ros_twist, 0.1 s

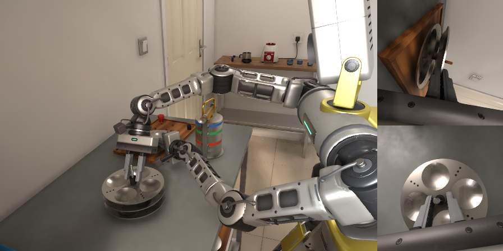R 574 13 102, 7 50 -86, 99 -14 0, 25. L 567 -269 64, 69 -70 -20, 14 -14 98, 3. Base. Camera 302 654 581, 15 -89 -43, -99 -15 -2

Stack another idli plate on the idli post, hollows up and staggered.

right_twist: {linear: {x: 0.000, y: 0.000, z: 0.000}, angular: {x: 0.00, y: 0.00, z: 0.00}}
right_gripper: {position: 0.034}
left_twist: {linear: {x: 0.000, y: 0.000, z: 0.000}, angular: {x: 0.00, y: 0.00, z: 0.00}}
left_gripper: {position: 0.000}
cmd_vel: {linear: {x: 0.000, y: 0.000}, angular: {z: 0.00}}
